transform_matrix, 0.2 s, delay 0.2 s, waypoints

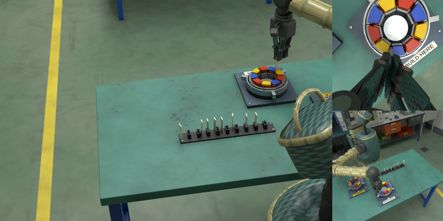R 760 -512 133, -2 1 -100, 100 8 -2, 3. Base. Camera -492 737 1234, 68 -40 -61, -54 -84 -6
matrix: -0.081 0.996 -0.022 0.760 0.997 0.081 0.008 -0.512 0.010 -0.021 -1.000 0.133; gripper: 0.003
base: 0.000 0.000 0.000

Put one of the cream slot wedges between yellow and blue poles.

matrix: -0.081 0.997 -0.002 0.760 0.997 0.081 0.006 -0.512 0.006 -0.001 -1.000 0.103; gripper: 0.000
